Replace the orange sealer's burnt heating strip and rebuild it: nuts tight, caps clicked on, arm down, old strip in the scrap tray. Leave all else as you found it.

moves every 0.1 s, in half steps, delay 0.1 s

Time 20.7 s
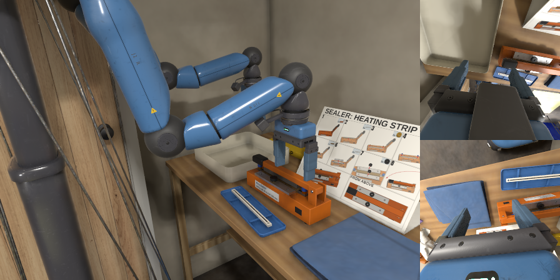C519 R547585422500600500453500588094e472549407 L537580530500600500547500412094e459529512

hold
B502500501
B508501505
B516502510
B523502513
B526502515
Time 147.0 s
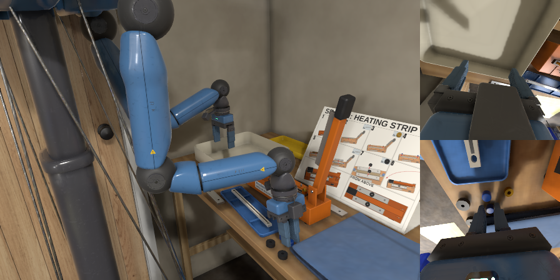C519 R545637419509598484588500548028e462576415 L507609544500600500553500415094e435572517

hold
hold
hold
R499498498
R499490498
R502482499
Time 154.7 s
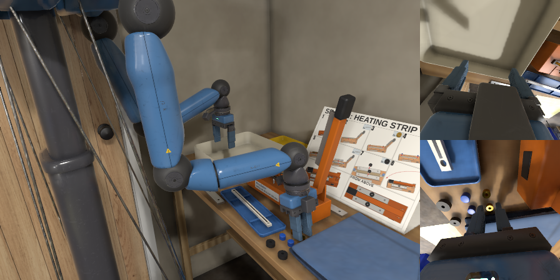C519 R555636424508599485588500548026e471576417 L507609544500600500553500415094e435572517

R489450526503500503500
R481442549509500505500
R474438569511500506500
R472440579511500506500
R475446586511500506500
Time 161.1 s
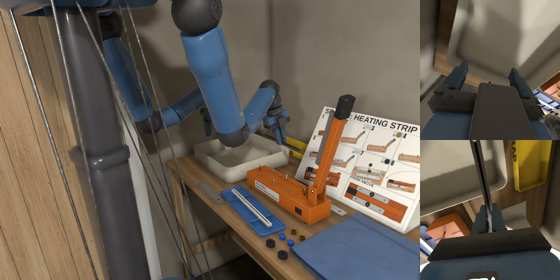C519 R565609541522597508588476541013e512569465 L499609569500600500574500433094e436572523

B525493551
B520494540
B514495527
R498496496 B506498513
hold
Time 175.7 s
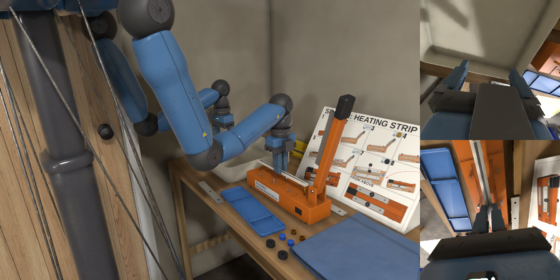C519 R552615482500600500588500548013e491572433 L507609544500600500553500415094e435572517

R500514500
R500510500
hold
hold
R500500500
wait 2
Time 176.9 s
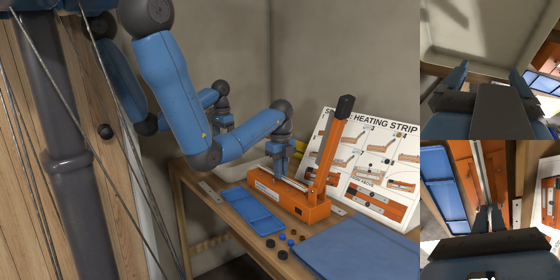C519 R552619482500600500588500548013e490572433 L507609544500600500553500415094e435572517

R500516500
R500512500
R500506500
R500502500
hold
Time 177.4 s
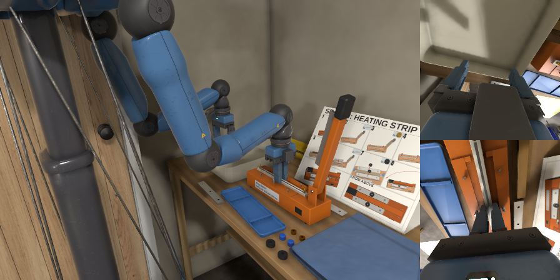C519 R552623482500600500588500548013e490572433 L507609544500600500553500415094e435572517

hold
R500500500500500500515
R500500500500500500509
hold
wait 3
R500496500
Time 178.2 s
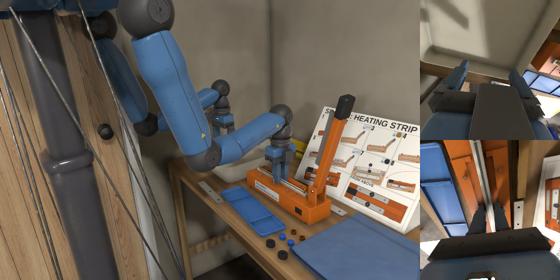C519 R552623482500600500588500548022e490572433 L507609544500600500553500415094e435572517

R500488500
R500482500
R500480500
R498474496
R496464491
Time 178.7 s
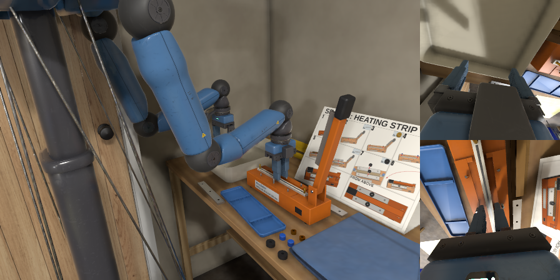C519 R552619482500600500588500548022e490572433 L507609544500600500553500415094e435572517

R490464471500500500504
R484474446
R480488424
R475496408
R478506403
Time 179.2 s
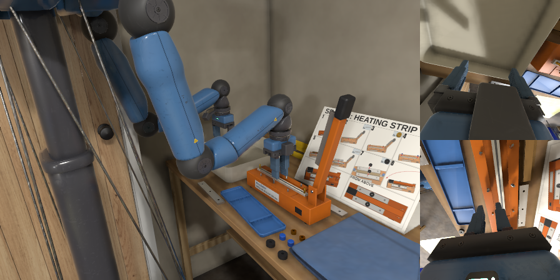C519 R548612468500600500588500548026e485574427 L507609544500600500553500415094e435572517

R485518407
R498532412
R511546417
R517556421
R519558425
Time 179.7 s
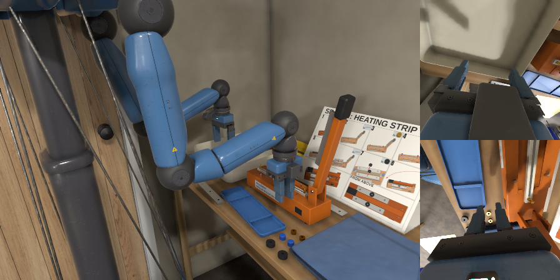C519 R547620444500600500588500548026e474576418 L507609544500600500553500415094e435572517

R515548437
R510532455
R505518476
R503508490
hold
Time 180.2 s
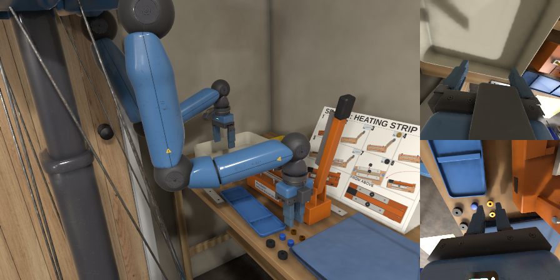C519 R550630431500600500588500548026e472576417 L507609544500600500553500415094e435572517

hold
R501510502
R500520500
R500530500
R500536500
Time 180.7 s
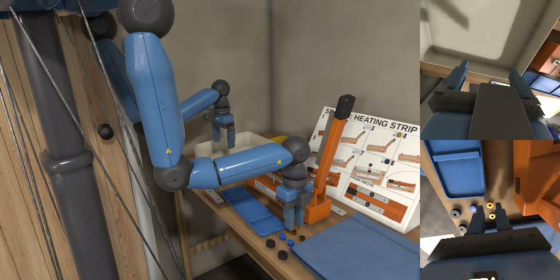C519 R550633431500600500588500548026e472576417 L507609544500600500553500415094e435572517

R500528500
R500514500
R500506500
hold
hold
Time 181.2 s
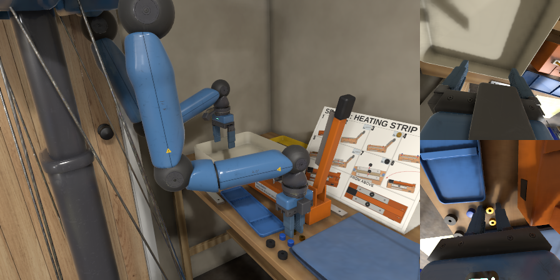C519 R550639431500600500588500548026e472576417 L507609544500600500553500415094e435572517

R500498500500500500495
hold
hold
R500500500
R500500500500500500495
hold
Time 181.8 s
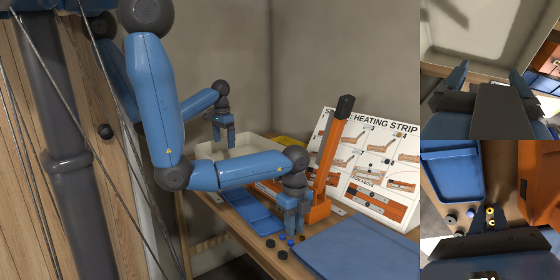C519 R550639431500600500588500548016e472576417 L507609544500600500553500415094e435572517

R500500500500500500495
hold
R500500500500500500495
R500500500500500500504
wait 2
R500494500
R500488500
R500482500
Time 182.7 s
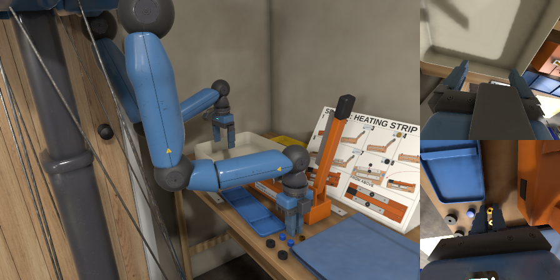C519 R551638431500600500588500548015e472576417 L507609544500600500553500415094e435572517

R498478501
R497462510
R496446521
R494432539
R492426553
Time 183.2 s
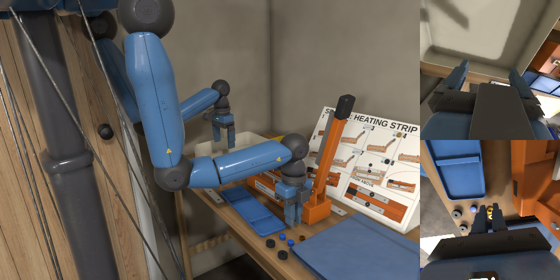C519 R550629433500600500588500548015e472576417 L507609544500600500553500415094e435572517

R490432565
R487444574
R487462585
R487482594
R485494599
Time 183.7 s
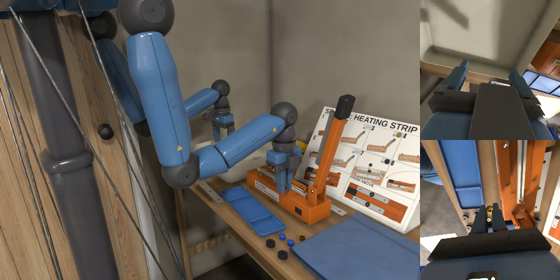C519 R547613452500600499588500548015e477576420 L507609544500600500553500415094e435572517

R483498602
R483500602
R483500602
R483500602
R485500601
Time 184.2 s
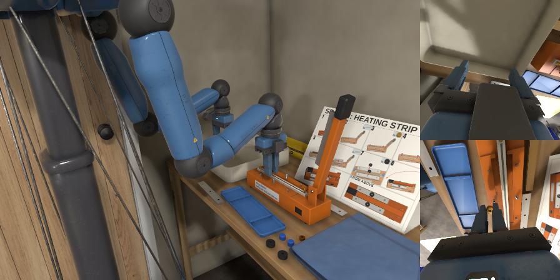C519 R543612479500600499588501548015e484574429 L507609544500600500553500415094e435572517

R486500599
R486500592
R489498569
R493498542
R497500519
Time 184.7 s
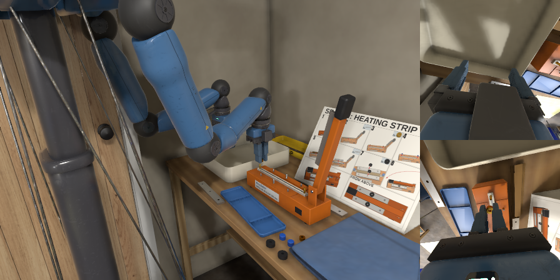C519 R539612504500600499588501548015e490569443 L507609544500600500553500415094e435572517

R498500505
hold
hold
hold
R500504500
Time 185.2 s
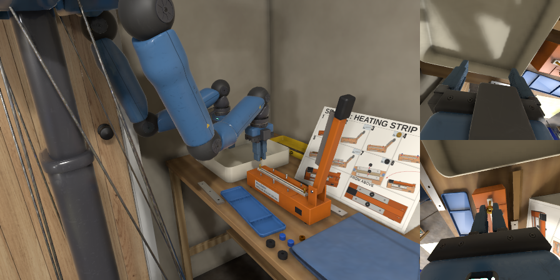C519 R538612506500600500588500548015e491569444 L507609544500600500553500415094e435572517

R500510500
R499518498
R499522498
R502520499
R500518500
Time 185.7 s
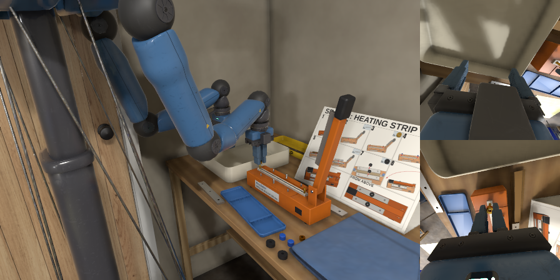C519 R538616506500600500588500548015e490569444 L507609544500600500553500415094e435572517

R500518500
R500518500
R500514500
R500510500
hold
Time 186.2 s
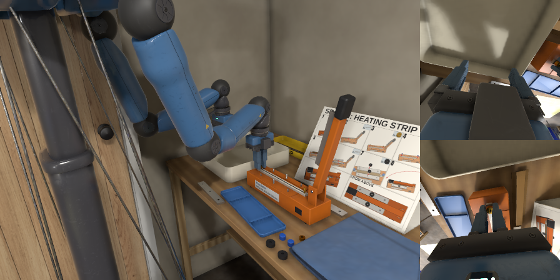C519 R538621506500600500588500548015e490569444 L507609544500600500553500415094e435572517

hold
R500500500500500500515
R500500500500500500511
hold
hold
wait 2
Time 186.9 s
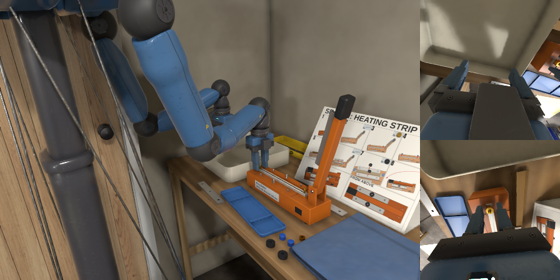C519 R539621506500600500588500548026e490569443 L507609544500600500553500415094e435572517

hold
R500492500
R500484500
R500480500
R499478498
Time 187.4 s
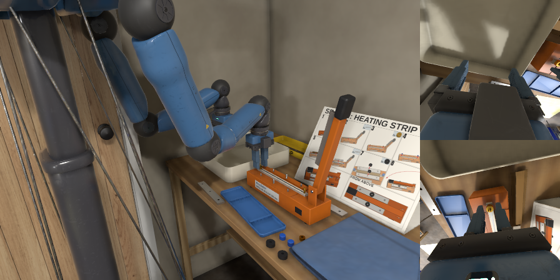C519 R539619506500600500588500548026e490569444 L507609544500600500553500415094e435572517

R500472485
R501468465497500499500
R502476436495502498500
R506488413492502497500
R508498397490500496500
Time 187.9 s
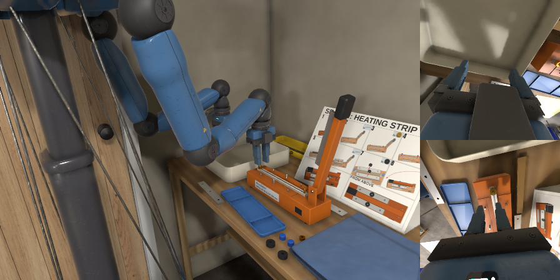C519 R539612496501600498588500547026e488571440 L507609544500600500553500415094e435572517

R507500391490500496500
R506500389491500495500
R507502391491500495500
R511508394491500495500
R516516396492500497500
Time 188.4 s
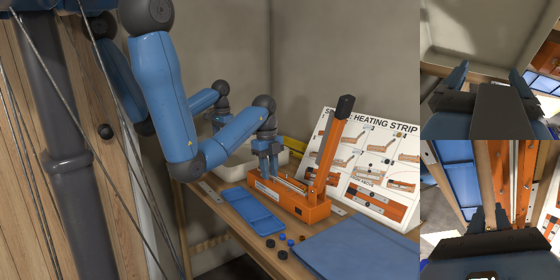C519 R541613467506599490588500547026e479575425 L507609544500600500553500415094e435572517

R522528402493500499500
R530538405
R533542406497500497500
R534542408
R533544411497500499500
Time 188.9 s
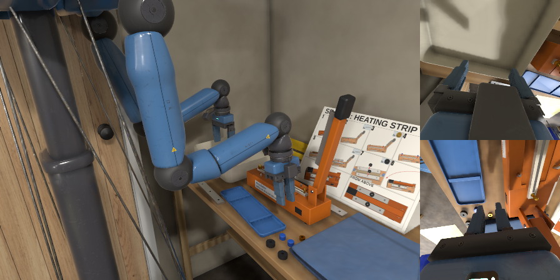C519 R548621441507599486588500547026e472576418 L507609544500600500553500415094e435572517

R531540418497500499500
R524530438
R516518461497500497500
R508508482
R502502495
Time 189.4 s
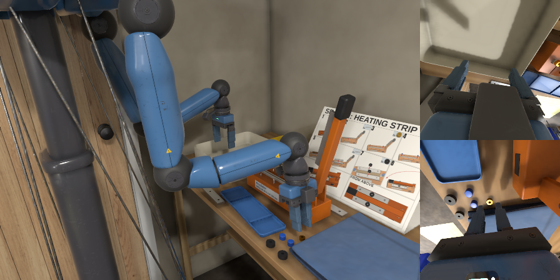C519 R554630424508599485588500547026e472576417 L507609544500600500553500415094e435572517

hold
hold
R500510500
R500522500
R500532500
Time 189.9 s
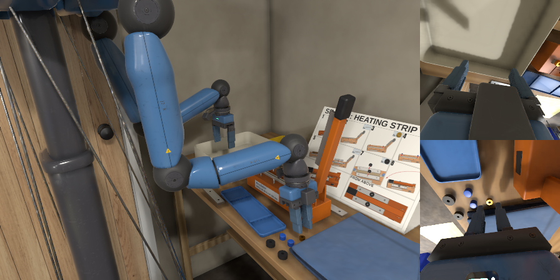C519 R554631424508598484588500547026e471576417 L507609544500600500553500415094e435572517

R500534500500498500500
R500526500
R500516500
hold
hold
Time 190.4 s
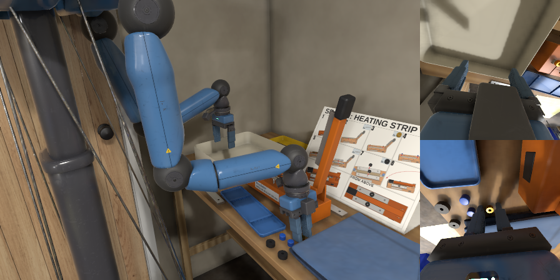C519 R555638424508598484588500548026e471576417 L507609544500600500553500415094e435572517

R500500500500500500495
R500500500
hold
hold
R500498500500500500495
hold
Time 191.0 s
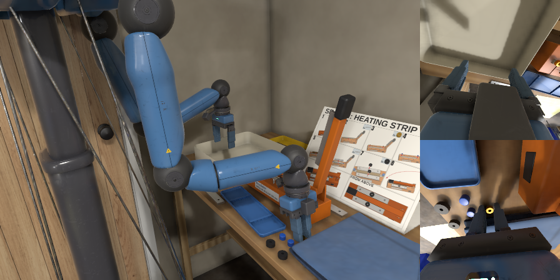C519 R555638424508598484588500548016e472576417 L507609544500600500553500415094e435572517

R500500500500500500495
hold
R500500500500500500495
R500500500500500500504
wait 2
R500494500
R500488500
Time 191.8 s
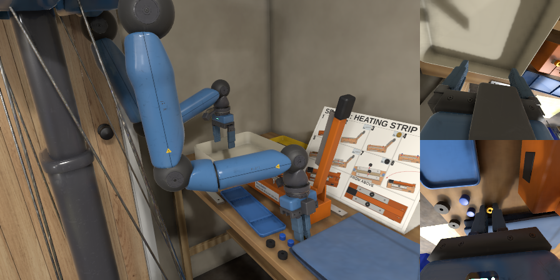C519 R555638424508598484588500548015e472576417 L507609544500600500553500415094e435572517

R499484498
R498478501
R497462510
R491448521
R484438541
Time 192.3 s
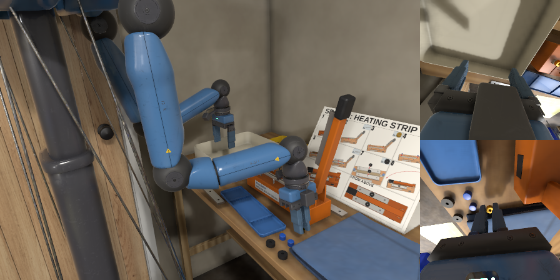C519 R554631425508598484588500548015e471576417 L507609544500600500553500415094e435572517

R480436558
R481436569
R487442574
R508460577
R530478578
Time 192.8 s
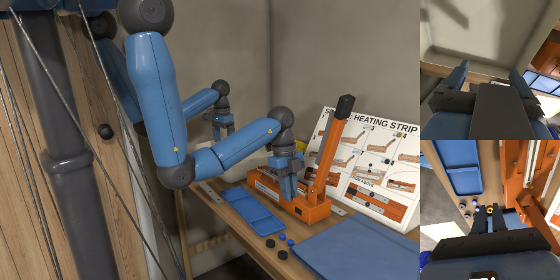C519 R550614442509598484588500548015e474576419 L507609544500600500553500415094e435572517

R554488569
R567494552
R557496533
R537496517502500499500
R518498506
